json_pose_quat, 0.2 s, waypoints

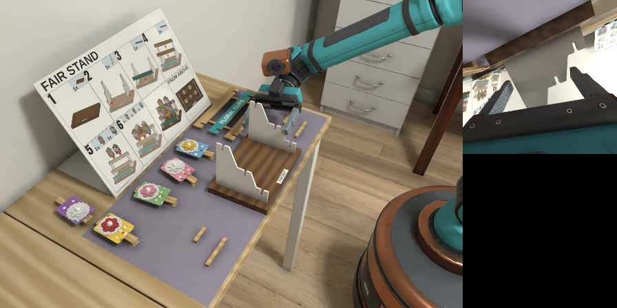R 561 390 72, -29 92 -25, -95 -25 19, 105. Base. Camera 99 1033 720, 48 -54 -69, -74 -67 0
{"arm": {"position": [0.561, 0.390, 0.072], "rotation": [0.309, -0.589, 0.528, 0.527], "gripper": 0.105}, "base": [0.000, 0.000, 0.000]}

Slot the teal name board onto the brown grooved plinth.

{"arm": {"position": [0.563, 0.384, 0.074], "rotation": [0.310, -0.590, 0.528, 0.526]}}
